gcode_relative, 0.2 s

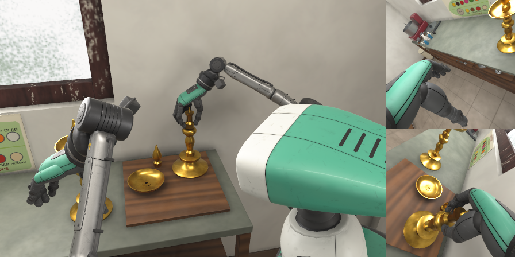R 527 -465 988, -2 -1 -100, 86 52 -2, 26, tips 15 27 124, 24 67 125, 6 68 125, -10 40 62, -21 39 56. L 521 133 1137, 0 0 -100, -100 0 0, 96, tips 15 12 123, 21 -106 124, 4 -106 125, -13 -107 122, -28 -104 102. Base. Camera 143 514 1568, 31 -81 -50, -94 -35 -1

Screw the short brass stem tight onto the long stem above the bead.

T1 G91 G1 X0.4 Y0.9 Z-0.2 A-0.3 B-0.3 C-23.6 S9.9
T1 M100 (thumb) 1.7 4.7 -0.7
T1 M100 (index) -0.8 -2.7 -0.8
T1 M100 (middle) 0.8 -1.1 -1.0
T1 M100 (ring) 0.1 -0.1 -2.7
